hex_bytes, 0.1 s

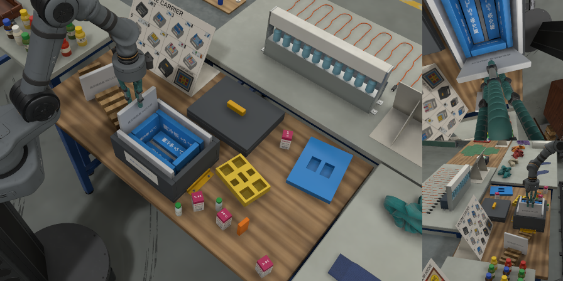R -238 1123 982, 0 100 -1, -19 -1 -98, 24. Base. Camera 1345, 1 81 59, 100 -2 0

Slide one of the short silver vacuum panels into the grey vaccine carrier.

8017FF8A9800800800DAE800800800
